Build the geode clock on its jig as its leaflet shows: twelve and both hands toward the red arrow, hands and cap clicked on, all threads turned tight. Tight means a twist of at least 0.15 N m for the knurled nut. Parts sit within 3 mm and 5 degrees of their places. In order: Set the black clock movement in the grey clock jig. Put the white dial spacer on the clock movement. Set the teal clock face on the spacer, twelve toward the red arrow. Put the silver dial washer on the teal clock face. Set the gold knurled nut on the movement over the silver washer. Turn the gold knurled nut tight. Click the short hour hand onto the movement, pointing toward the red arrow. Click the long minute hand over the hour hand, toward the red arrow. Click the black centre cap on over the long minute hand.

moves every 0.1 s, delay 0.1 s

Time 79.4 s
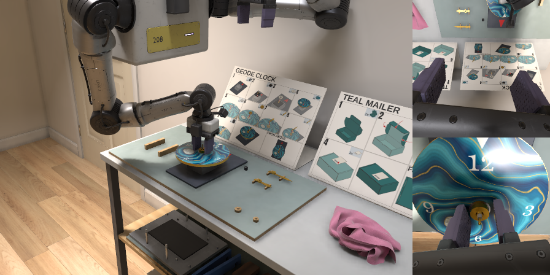C525 R498647538499600500584500446035e420621549 L535547539497600495444502583094e601539573

R500500500500472500500
R500500499500457500500
R500501500500449500500e503513453
R500500501500445500500
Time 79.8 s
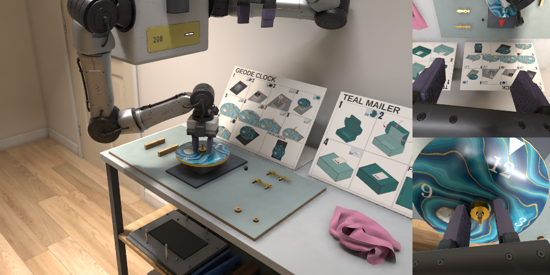C525 R498647538500600499600500498035e420625534 L535547539497600495444502583094e601539573

R500500500500444500500
R500500500501444500500e512505449
R500500500501444500500
R500500499500444501500
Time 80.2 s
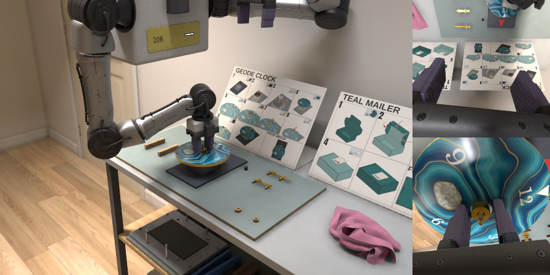C525 R498647538500600499569500572035e425628513 L535547539497600495444502583094e601539573

R500500501500444501500
R500500501501443500500
R500500500501443500500e523490455
R501499500500444500500
